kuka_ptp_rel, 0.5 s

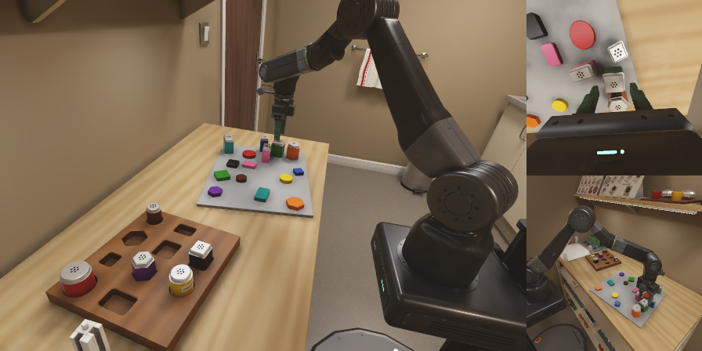R joints 42 55 57 0 68 -35, 494 -476 99, 0 1 -100, -12 -99 -1, 56. Torso joints 499. Camera 384 537 497, 13 -86 -50, -98 -20 8

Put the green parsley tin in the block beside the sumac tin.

PTP_REL {A1 0.13, A2 1.02, A3 0.71, A4 0.32, A5 -2.04, A6 -0.75}
